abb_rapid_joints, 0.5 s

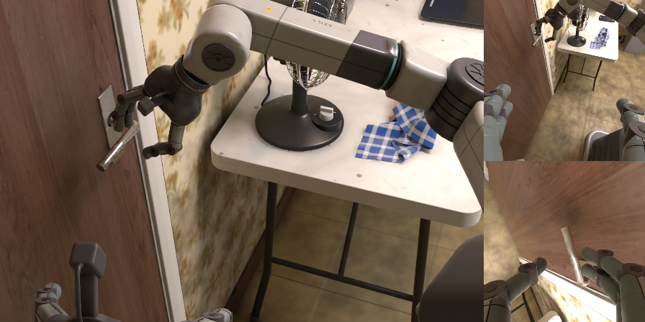R joints 104 70 -72 87 -96 70 -150, 710 -403 1067, 62 11 -77, 77 -25 58, 42, tips 0 -30 146, 12 28 147, -12 28 147. L joints 88 20 -21 109 -92 102 -87, 454 14 1253, 24 -76 -61, -96 -28 -3, 126, tips 0 75 145, 12 -74 147, -12 -74 147. Torso joints 167. Camera 217 295 1722, 31 -69 -65, -92 -38 -4
T_ROB_R: MoveAbsJ [104.3,69.6,-71.5,87.3,-95.6,70.4,-150.2], vmax, fine, tool0;
T_ROB_R: g_MoveTo 41.7;
T_ROB_R: Set_thumb [0.0,-30.3,145.6];
T_ROB_R: Set_index [11.5,28.5,146.5];
T_ROB_R: Set_middle [-11.5,28.5,146.5];
T_ROB_L: MoveAbsJ [88.2,20.1,-21.3,108.7,-92.3,101.7,-87.5], vmax, fine, tool0;
T_ROB_L: g_MoveTo 126.1;
T_ROB_L: Set_thumb [0.0,75.1,145.4];
T_ROB_L: Set_index [11.5,-74.0,146.6];
T_ROB_L: Set_middle [-11.5,-74.0,146.6];
Set_torso [166.9];

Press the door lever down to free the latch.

T_ROB_R: MoveAbsJ [102.5,63.2,-72.7,79.6,-96.8,68.8,-161.5], vmax, fine, tool0;
T_ROB_R: g_MoveTo 41.9;
T_ROB_R: Set_index [11.5,28.6,146.7];
T_ROB_R: Set_middle [-11.5,28.6,146.7];
T_ROB_L: MoveAbsJ [88.2,20.1,-21.3,108.8,-92.3,101.7,-87.4], vmax, fine, tool0;
